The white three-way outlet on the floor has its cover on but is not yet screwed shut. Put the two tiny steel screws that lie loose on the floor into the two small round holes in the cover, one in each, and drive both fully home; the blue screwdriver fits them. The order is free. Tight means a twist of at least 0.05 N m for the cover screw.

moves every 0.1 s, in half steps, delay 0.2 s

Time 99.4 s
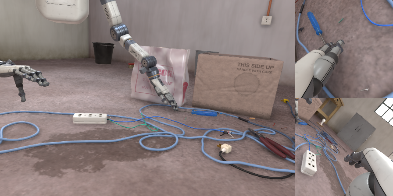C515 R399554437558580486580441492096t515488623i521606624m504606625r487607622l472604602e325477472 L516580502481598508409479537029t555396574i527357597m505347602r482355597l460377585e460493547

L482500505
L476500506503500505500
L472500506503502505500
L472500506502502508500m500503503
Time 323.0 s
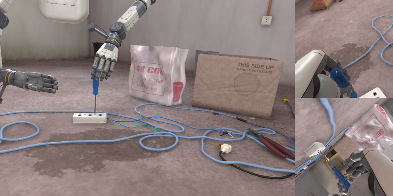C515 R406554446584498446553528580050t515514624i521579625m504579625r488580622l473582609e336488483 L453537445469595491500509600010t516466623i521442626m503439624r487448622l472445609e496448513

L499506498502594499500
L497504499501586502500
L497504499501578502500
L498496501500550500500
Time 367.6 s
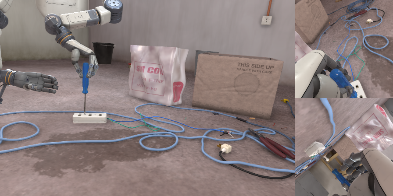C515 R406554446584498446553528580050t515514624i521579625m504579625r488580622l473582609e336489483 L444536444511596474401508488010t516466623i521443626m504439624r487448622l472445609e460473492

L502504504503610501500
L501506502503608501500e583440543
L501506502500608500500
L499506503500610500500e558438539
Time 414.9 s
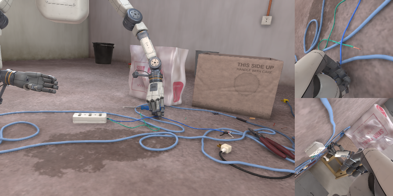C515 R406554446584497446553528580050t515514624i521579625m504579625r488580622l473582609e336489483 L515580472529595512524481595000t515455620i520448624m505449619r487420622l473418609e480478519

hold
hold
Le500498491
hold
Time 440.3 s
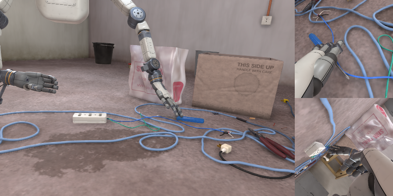C515 R406554446584498446553528580050t515514624i521579625m504579625r488580622l473582609e336489483 L515577471474595482413485548032t555396575i527356597m500342593r483357599l460377585e486474525

L446498527498512505500m508502506r495497497
L449498528501512506500m507503505
L450500525501512506500r498500499
L459500520500508504500r499501500
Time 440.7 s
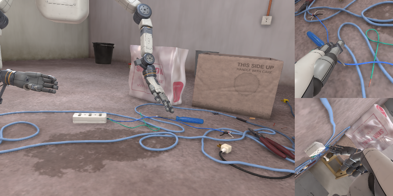C515 R406554446584498445553528580050t515514624i521579625m504579625r488580622l473582609e336489483 L505574476470594484417483554031t555396575i527356597m501345599r485355598l460377585e491470534

L477500513501504502500r500501500
Lr499497496
hold
hold
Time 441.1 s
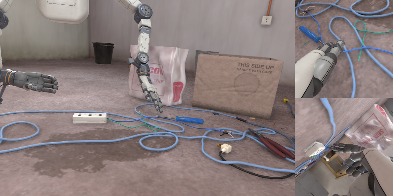C515 R406554446584498446553528580050t515514624i521579625m504579625r488580622l473582609e336489483 L497574480467594487421480558030t555396575i527356597m504347601r483360603l460377585e492469539

L488500500511508494500
L480498502521516488500
L479496503525518488500
L478498505525518488500
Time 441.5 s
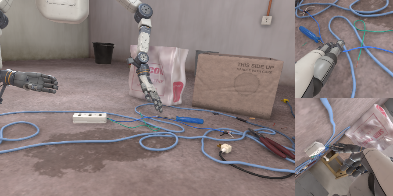C515 R406554446584498446553528580050t515514624i521579625m504579625r488580622l473582609e336489483 L496574480468594491422480560030t555396575i527356597m504347601r482359602l460377585e492468538

L478502505525516488500
L481508506522514490500
L489512501512508493500
L497518499504504498500
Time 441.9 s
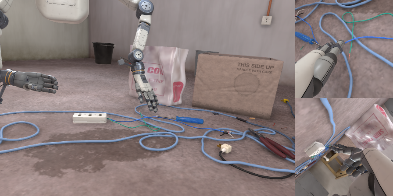C515 R406554446584498446553528580050t515514624i521579625m504579625r488580622l473582609e336489483 L492574482477597512428475565030t555396575i527356597m504347601r482358602l460377585e493465530

L500520500
L498520501
L499512498
hold
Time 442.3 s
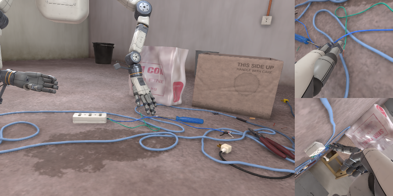C515 R406554446584498446553528580050t515514624i521579625m504579625r488580622l473582609e336489483 L490577483480596519430473567030t555396575i527356597m504347601r482358602l460377585e491468527

hold
hold
L511502499499498498500
L523502496499496498500
L527502499499494498500
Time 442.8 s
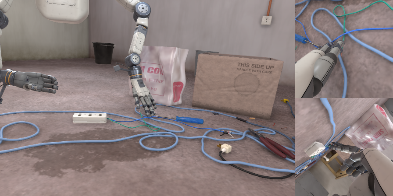C515 R406554446584498446553528580050t515514624i521579625m504579625r488580622l473582609e336489483 L491579482480596518430473566030t555396575i527356597m504347601r482358602l460377585e490469527

L528502501496494497500m501501502
L529502502498494496500m500499500
L529502502499492498500
L526500502499492498500
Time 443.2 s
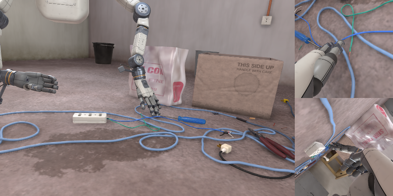C515 R406554446584498446553528580050t515514624i521579625m504579625r488580622l473582609e336489483 L496579482481597516427475564029t555396575i527356597m505347602r482358602l460377585e490469527

L526502502499494498500
L528502501499494498500
L523502501497494499500e499498494
L514500501
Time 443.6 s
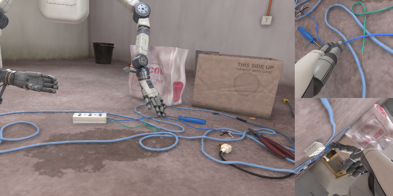C515 R406554446584498446553528580050t515514624i521579625m504579625r488580622l473582609e336489483 L502580483482597514424477560030t555396575i527356597m504346602r482358602l460377585e490470527

L504500500499498498500
hold
hold
hold
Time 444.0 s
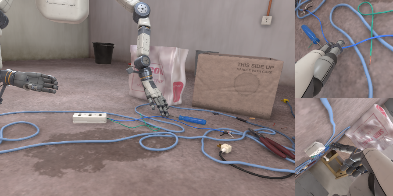C515 R406554446584498446553528580050t515514624i521579625m504579625r488580622l473582609e336489483 L505580483482598513422478558030t555396575i527356597m504346602r482358602l460377585e490469526

hold
hold
L500502500
hold
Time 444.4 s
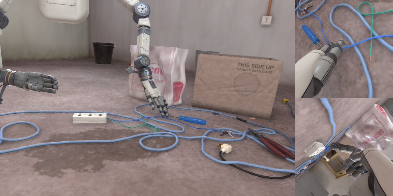C515 R406554446584498446553528580050t515514624i521579625m504579625r488580622l473582609e336489483 L505580483482598513422478558030t555396575i527356597m504346602r482358602l460377585e490469526

hold
hold
L499486498
L496474497
L491478505501500502500
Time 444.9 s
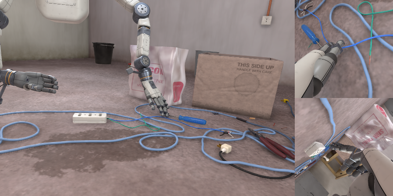C515 R406554446584498446553528580050t515514624i521579625m504579625r488580622l473582609e336489483 L505580483482598513422478558030t555396575i527356597m504346602r482358602l460377585e490470526

L483488514
L479496521
L481502520501500502500
L489502513
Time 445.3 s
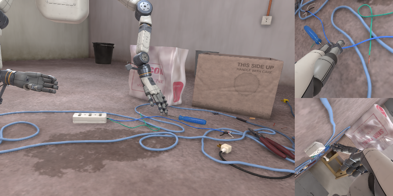C515 R406554446584498446553528580050t515514624i521579625m504579625r488580622l473582609e336489483 L503576484482597513422477558030t555396575i527356597m504346602r482358602l460377585e493466529

hold
L498500501
hold
hold
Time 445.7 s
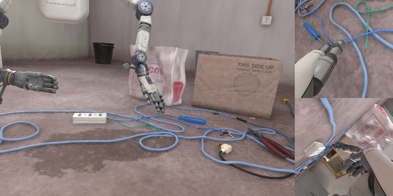C515 R406554446584498446553528580050t515514624i521579625m504579625r488580622l473582609e336489483 L500576487481597514422476558030t555396575i527356597m504346602r482358602l460377585e493466531

L496504502501500502500
L493506504502500504500
L494510501
L497512499
L498514501
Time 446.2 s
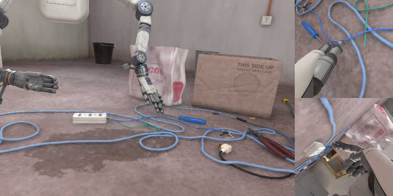C515 R406554446584498446553528580050t515514624i521579625m504579625r488580622l473582609e336489483 L499577487480597515423475558030t555396575i527356597m504346601r482358602l460377585e493466530

L501514502
L507510496
L515506494499500498500m500501501
L520504491m500503503
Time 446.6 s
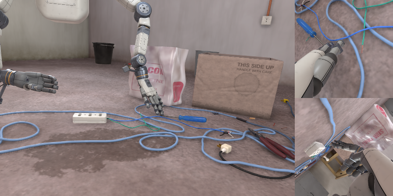C515 R406554446584498445553528580050t515514624i521579625m504579625r488580622l473582609e336488483 L499579487480597514422475558031t555396575i527356597m504344599r482358602l460377585e491468529

L520504491500498500500
L520504491500498500500m500503504
L519504494500498500500m500503504
L519504494500498500500
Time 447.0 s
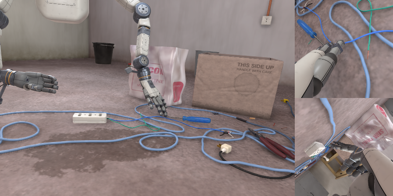C515 R406554446584498446553528580050t515514624i521579625m504579625r488580622l473582609e336489483 L504580485482597513422478558030t555396575i527356597m505345600r482358602l460377585e490469528

L517504493500498500500
L510504497m499504504
hold
L498502501
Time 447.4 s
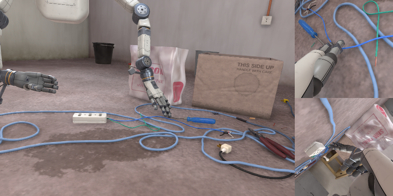C515 R406554446584498446553528580050t515514624i521579625m504579625r488580622l473582609e336489483 L508580483483598512420480557030t555396575i527356597m505346601r482358602l460377585e489470526

Lm499504504
L499504503
L506506499501500502500m500504505
L515506494m500505505
L518506492501498502500m499505505
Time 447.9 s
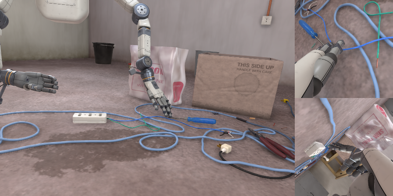C515 R406554446584497446553528580050t515514624i521579625m504579625r488580622l473582609e336489483 L509580482484598511420480557030t555396575i527356597m504347601r482358602l460377585e489471526

L518506492500498500500m499504505
L519508494m499505506
L519506494501500502500m499504505
L518506495501498502500m499504505
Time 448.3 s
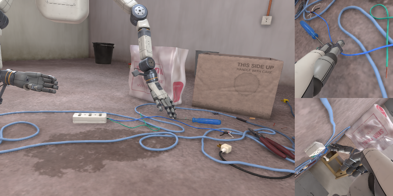C515 R406554446584498445553528580050t515514624i521579625m504579625r488580622l473582609e336489483 L514581480486598510419483557030t555396575i527356597m504347602r482358602l460377585e487472523

L515506494501498502500
L517504493503498501500
L514504497503498501500m499501501
L504500500503500505500m497501501
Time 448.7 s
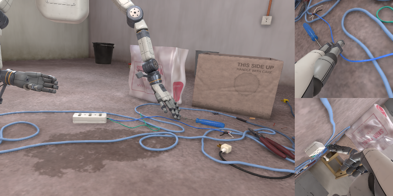C515 R406554446584497445553528580050t515514624i521579625m504579625r488580622l473582609e336488483 L519582477488599508419485556027t555396575i527356597m505351607r482358602l460377585e482475518

Re497500499 L496496502m497499499e516484496
L490492508m497496496e526472497
L485490510m497493494e538462502
L489486513m498493493e544460505
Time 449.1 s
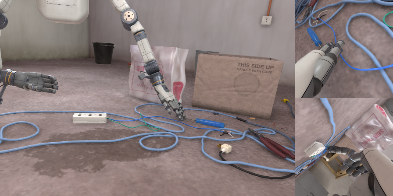C515 R406554446584497445553528580050t515514624i521579625m504579625r488580622l473582609e335489483 L523582475492599506418490557025t555396575i527356597m505356611r482358602l460377585e477479515

L491482509m498494494e541462507
L494482506m501496495
L496484502m502498497
L488488507m502499499
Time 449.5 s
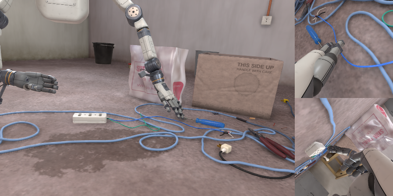C515 R406554446584498445553528580050t515514624i521579625m504579625r488580622l473582609e336489483 L521580476487599509419485556029t555396575i527356597m502348603r482358602l460377585e482474515

L470492512m501500500
L467496511500502500500r500497496
hold
hold
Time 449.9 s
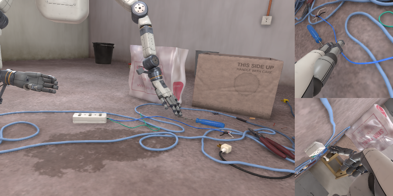C515 R406554446584498445553528580050t515514624i521579625m504579625r488580622l473582609e336488483 L517577478487599509419484556030t555396575i527356597m504346602r482358602l460377585e488470520

hold
hold
L503500510501498502500
L506500519501494502500
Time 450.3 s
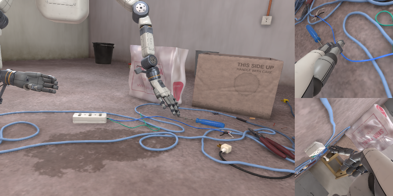C515 R406554446584498445553528580050t515514624i521579625m504579625r488580622l473582609e336488483 L516577478487599509419484557030t555396575i527356597m504347602r483358602l460377585e489469522

L509504525500492500500
L509508520500494500500
L507516512501496502500
L500520504
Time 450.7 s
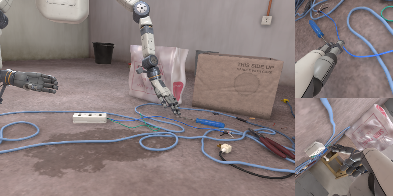C515 R406554446584498446553528580050t515514624i521579625m504579625r488580622l473582609e336488483 L518578482486599509417483553030t555396575i527356597m504347602r483358602l460377585e490469523

L496514493501502502500
L497504486500504500500
L495500482500506500500
L494502485
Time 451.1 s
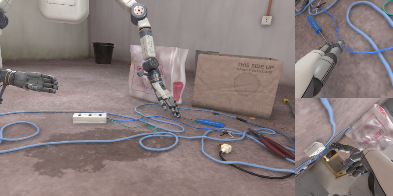C515 R406554446584498446553528580050t515514624i521579625m504579625r488580622l473582609e336488483 L518581482485598510417482553030t555396575i527356597m504347602r483358602l460377585e487472521

L494502485499504498500
L495500487499504498500
L485500497501504502500
L476498506
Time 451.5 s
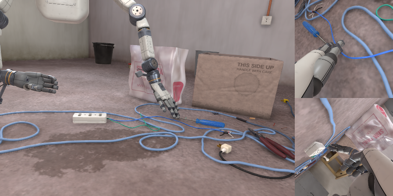C515 R406554446584498446553528580050t515514624i521579625m504579625r488580622l473582609e336488483 L517581479486598510419483556030t555396575i527356597m504347602r483358602l460377585e485472519

L474496510501502502500
L474496507502502504500
L478498498501504502500
L484498488500506500500
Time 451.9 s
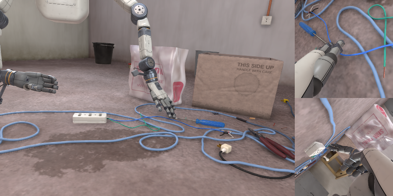C515 R406554446584498445553528580050t515514624i521579625m504579625r488580622l473582609e336488483 L512581480484598511420481557030t555396575i527356597m504347602r483358602l460377585e487471521

L491498491
hold
L500500500
hold
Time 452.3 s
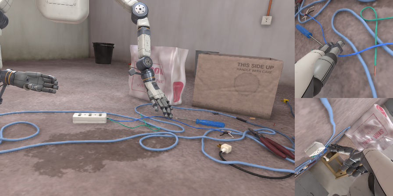C515 R406554446584498446553528580050t515514624i521579625m504579625r488580622l473582609e336488483 L509580479484598512422481559030t555396575i527356597m504347602r483358602l460377585e488471522

hold
hold
Le498506508
L499500498e498510517
Le497512520
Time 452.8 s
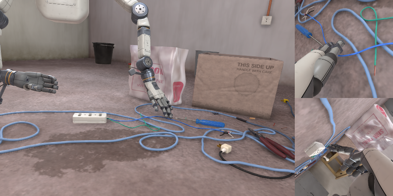C515 R406554446584498445553528580050t515514624i521579625m504579625r488580622l473582609e336488483 L509580479484598512422481559030t555396575i527356597m504347602r483358602l460377585e488471522

L500500500500502500500e494514519
Le493514520
Le492514518
Le491514516
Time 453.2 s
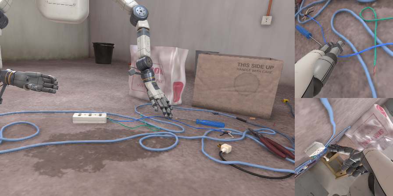C515 R406554446584498445553528580050t515514624i521579625m504579625r488580622l473582609e336488483 L509580479484598512422480560030t555396575i527356597m504346602r483358602l460377585e487473526

L499500498e491516516
Le489516517
Le488516516
Le485516515
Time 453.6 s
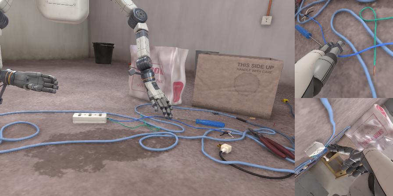C515 R406554446584498446553528580050t515514624i521579625m504579625r488580622l473582609e336488483 L509580479484598512422480560030t555396575i527356597m504346602r483358602l460377585e485476529

L500500500e484518513
L502500499e482518512
Le481518511
Le481518511
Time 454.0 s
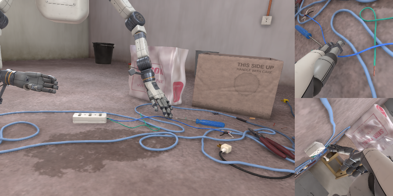C515 R406554446584498445553528580050t515514624i521579625m504579625r488580622l473582609e336488483 L509580479484598512422480560030t555396575i527356597m504346602r483358602l460377585e482479533

L504500498
L510502497499498498500
L515502494
L515502494
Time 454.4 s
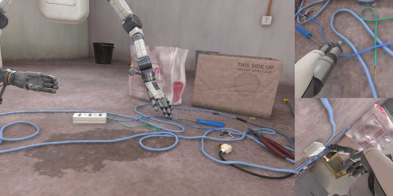C515 R406554446584498446553528580050t515514624i521579625m504579625r488580622l473582609e336489483 L509580479484598512422480560030t555396575i527356597m505346602r483358602l460377585e479483535

L514500492497498499500
L512500493
L513502495
L515502494499500498500
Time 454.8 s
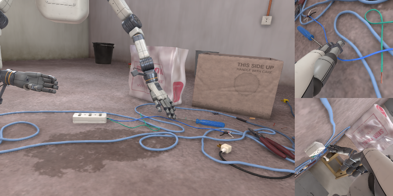C515 R406554446584498446553528580050t515514624i521579625m504579625r488580622l473582609e336489483 L512581477485598511421482559030t555396575i527356597m505346602r483358602l460377585e478483532

L514502497499498498500
L514500497499498498500
L515500494
L515502494499498498500
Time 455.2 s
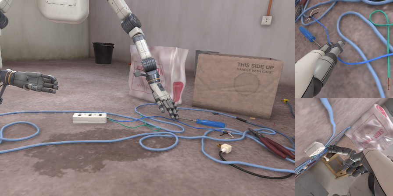C515 R406554446584498445553528580050t515514624i521579625m504579625r488580622l473582609e336489483 L515581476486598510421483558030t555396575i527356597m505346602r483358602l460377585e478483528

L513502495
L515502494499500498500
L515502494499500498500
L513502495499498498500
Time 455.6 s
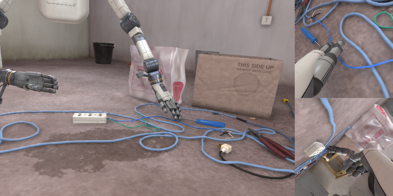C515 R406554446584498445553528580050t515514624i521579625m504579625r488580622l473582609e336489483 L519581475486599509420484558030t555396575i527356597m505346602r483358602l460377585e477482524

L510500497
L504500498
hold
hold
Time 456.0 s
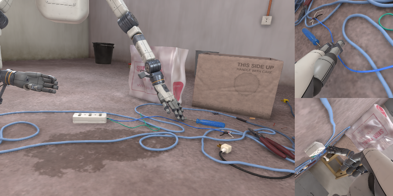C515 R406554446584498446553528580050t515514624i521579625m504579625r488580622l473582609e336489483 L521582474487599509419485557030t555396575i527356597m505346602r483358602l460377585e475482518

hold
hold
L489498504500502500500
L474498510501502502500
L467498516504502503500
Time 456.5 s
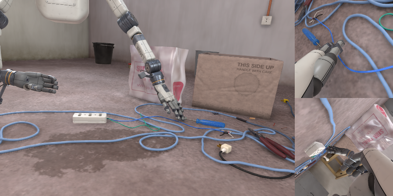C515 R406554446584498446553528580050t515514624i521579625m504579625r488580622l473582609e336489483 L521582474487599509419485557030t555396575i527356597m505346602r483358602l460377585e475482517

L468498513502502504500
L470496512502502504500
L472496511502502504500
L483498514502500504500
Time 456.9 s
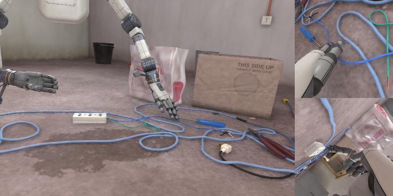C515 R406554446584498446553528580050t515514624i521579625m504579625r488580622l473582609e336489483 L514581477486598510421482558030t555396575i527356597m505346602r483358602l460377585e478483529

L495500516501498502500
L503500510
hold
L500500500
